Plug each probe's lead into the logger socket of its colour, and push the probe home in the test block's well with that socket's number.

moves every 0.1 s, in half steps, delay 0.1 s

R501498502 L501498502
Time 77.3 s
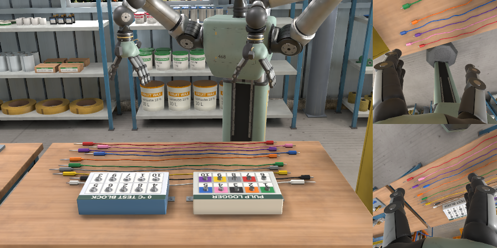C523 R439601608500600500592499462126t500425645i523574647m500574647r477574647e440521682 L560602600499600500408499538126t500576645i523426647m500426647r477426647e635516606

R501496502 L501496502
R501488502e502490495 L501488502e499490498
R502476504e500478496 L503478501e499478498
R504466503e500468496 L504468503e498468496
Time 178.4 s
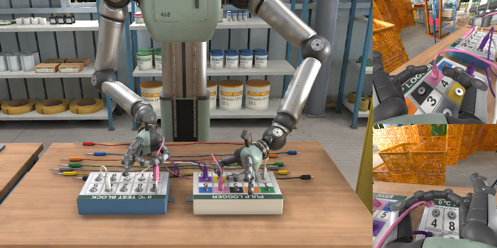C523 R469635495515524404401498484000t500493627i523578645m500503629r477578645e413606623 L523644495423523440441511580027t500523629i523399630m500478631r477399630e608570578

L510432510488520496500r500499499
L492432500484528495500
L466444491482530493500
L446460488482530493500
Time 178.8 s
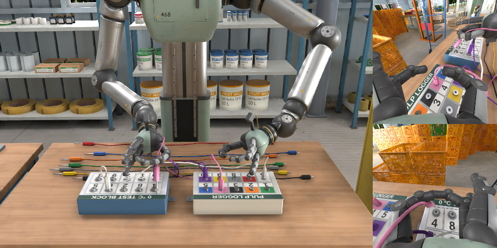C523 R469634495515523404401498484000t500493627i523578645m500503629r477578645e413606623 L524630496415521451455521587027t500523629i523398629m500478631r477398629e615560577

L432476486484532495500e460492447
L428490486484532495500i500499500e448498442
L426502492482532493500
L428512498482532493500
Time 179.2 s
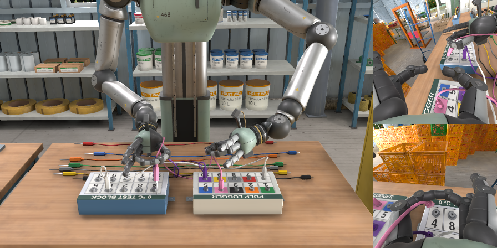C523 R469635495515524404401498484000t500493627i523578645m500503629r477578645e413606623 L509626494407520469477534591027t500523629i523397629m500478631r477398629e608557567

L432522506482530493500
L436534512482528493500
L436538514488520496500
L438538514494510498500
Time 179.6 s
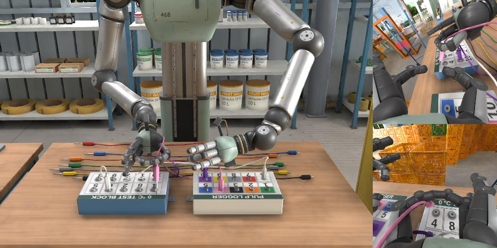C523 R469635495515524404401498484000t500493627i523578645m500503629r477578645e413606623 L495632495403521487499547588027t500523629i523397629m500478631r477398629e595561558

L444532510
L456522503498502498500
L468514501
L476508503
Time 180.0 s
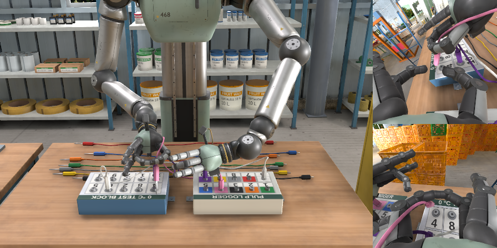C523 R469635495515524404401498484000t500493627i523578645m500503629r477578645e413606623 L484638496403522490502548587027t500523629i523397629m500478631r477398629e584567556

L486502502
hold
hold
hold
hold
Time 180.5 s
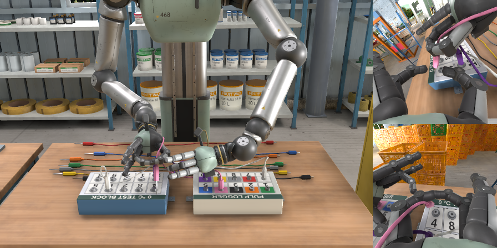C523 R469635495515524404401498484000t500493627i523578645m500503629r477578645e413606623 L482639496403522490502548588027t500523629i523397629m500478631r477398629e581568555

L488502502t500498500m500502499
L476506501m500503499
L468506501t500495498i500503503m500509496r500504504e466510493
L466506499t500500501i500501500m500501500r500500501
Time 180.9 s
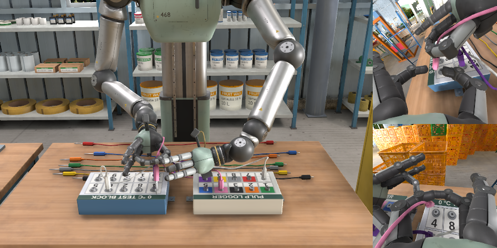C523 R469635495515524404401498484000t500493627i523578645m500503629r477578645e413606623 L479640496403522490502548588024t500522629i523397629m500480630r477398629e579569555

L472504499t500496499i500501501m500506498r500503502
L476504501t500501501i500498498m500497502r500499499
L482502501r500497497
L488500500r500497498
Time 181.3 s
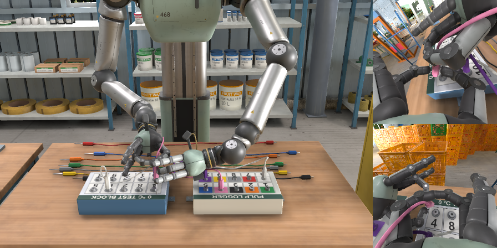C523 R469635495515524404401498484000t500493627i523578645m500503629r477578645e413606623 L473642495403522490502548588019t500520629i523398629m500483630r477401633e574571554

Li500498498r500496496
L498498502r500497497
Lr500498498
hold
hold
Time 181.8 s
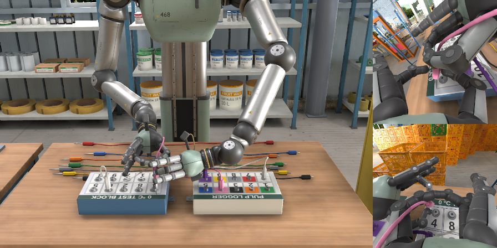C523 R469635495515524404401498484000t500493627i523578645m500503629r477578645e413606623 L472642495403522490502548588023t500521629i523399631m500481631r477397629e572571554

hold
Lt500496500i500498498m500504500
L502500504t500495500m500505500
Lt500495500m500505500
Lt500496500i500498498m500505500
Lt500497500m500505500
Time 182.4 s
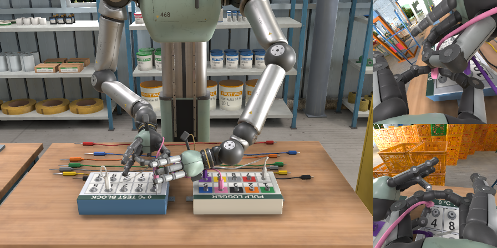C523 R469635495515524404401498484000t500493627i523578645m500503629r477578645e413606623 L472642495403522490502548588014t500517629i523400631m500486631r477397629e572571554

Lt500502500m500502500
Lt500493495i500499499m500513492r500503502
Lt500484488i500502501m500525480r500506505
Lt500481486i500504504m500527477r500506505
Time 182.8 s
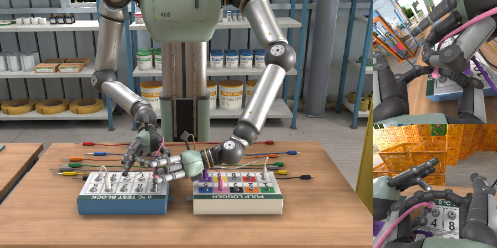C523 R469635495515524404401498484000t500493627i523578645m500503629r477578645e413606623 L472642495403522490502548588009t500516629i523401632m500490630r477399630e572571554

Li500505504m500526479r500506505
Rm500470471 Lt500481488i500505503m500527480r500506505
Rt500513490i500506497m500478481r500506497 Lt500484491i500507505m500523485r500507505
Rt500498499i500514492m500499495r500514492 Lt500488493i500507504m500518489r500507504
